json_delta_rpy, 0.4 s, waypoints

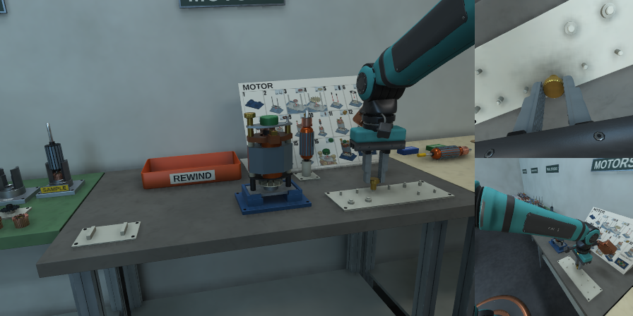R 588 -229 42, 0 0 -100, 49 87 0, 23. Base. Camera 110 379 313, 86 -43 -28, -47 -88 -6

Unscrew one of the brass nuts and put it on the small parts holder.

{"arm": {"position": {"x": -0.5, "y": -0.2, "z": -5.5}, "grip": 0.11}, "base": {"forward": -0.1, "left": -0.2, "turn_left": 0.0}}
